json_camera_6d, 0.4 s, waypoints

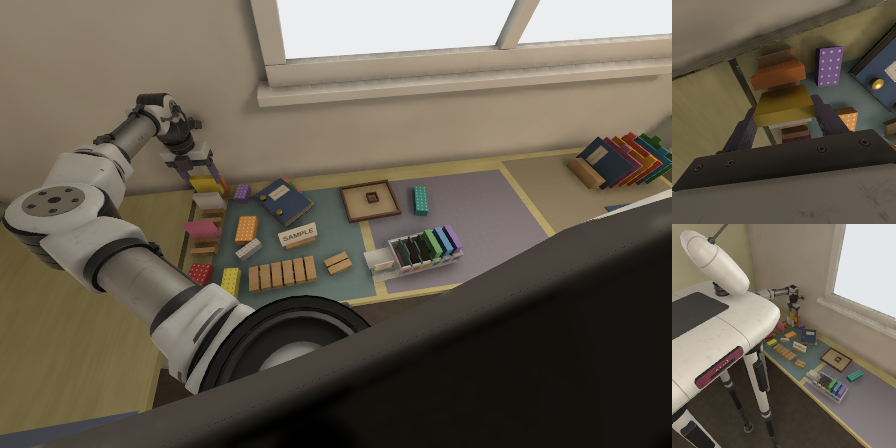R -402 -134 739, 0 56 83, 100 -7 4, 72. Base. Head -20 56. Camera 648, 0 -56 -83
{"arm": {"position": [-0.402, -0.134, 0.739], "rotation": [-0.083, -0.823, 0.562, 0.997, -0.071, 0.043], "gripper": 0.072}, "base": [0.000, 0.000, 0.000], "head": [-0.355, 0.982]}

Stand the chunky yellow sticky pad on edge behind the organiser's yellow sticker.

{"arm": {"position": [-0.349, -0.155, 0.677], "rotation": [-0.003, -0.826, 0.563, 1.000, -0.003, 0.000], "gripper": 0.069}, "base": [0.000, 0.000, 0.000], "head": [-0.354, 0.981]}
